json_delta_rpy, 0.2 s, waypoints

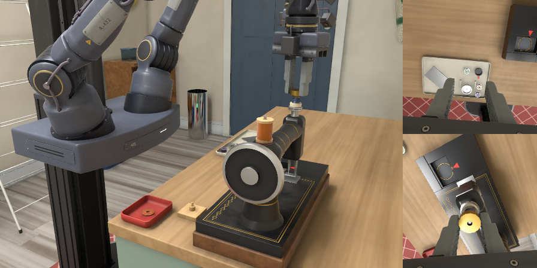R 612 -10 273, -1 -1 -100, 94 -35 0, 27. L 532 241 321, 0 0 -100, 0 -100 0, 40. Base. Camera 814 -787 434, -47 82 -32, 87 49 -1

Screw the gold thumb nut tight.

{"right": {"position": {"x": 1.0, "y": 1.0, "z": -0.9}, "rotation": {"roll": 0.1, "pitch": -0.4, "yaw": -29.9}, "grip": 0.15}, "left": {"position": {"x": 0.1, "y": 0.1, "z": -0.3}}, "base": {"forward": 0.2, "left": 0.0, "turn_left": 0.0}}
